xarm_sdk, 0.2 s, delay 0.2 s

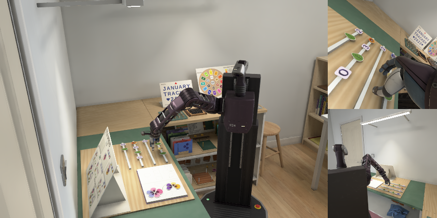R 273 -504 875, 10 -2 -100, -92 -38 -8, 40, tips 13 14 104, 20 66 106, 5 66 106, -8 34 55, -18 33 50. Base. Camera 1830 17 1819, -89 -25 -39, -26 97 -3
arm.set_servo_cartesian([273.1, -503.7, 874.9, -175.3, -3.1, -68.1])
arm.set_gripper_position(417)
arm.move_thumb(12.8, 13.5, 104.5)
arm.move_index(20.2, 65.6, 105.5)
arm.move_middle(5.1, 65.7, 105.6)
arm.move_ring(-8.4, 34.1, 55.3)
arm.move_little(-18.0, 32.7, 50.1)
base.move(0.0, 0.0, 0.0)

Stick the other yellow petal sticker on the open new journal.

arm.set_servo_cartesian([241.7, -508.6, 877.3, -177.2, -3.2, -31.5])
arm.set_gripper_position(418)
arm.move_thumb(12.7, 13.1, 104.5)
arm.move_index(20.2, 66.0, 105.5)
arm.move_middle(5.1, 64.8, 104.9)
arm.move_little(-17.4, 32.8, 49.7)
base.move(-0.1, 0.1, 0.0)
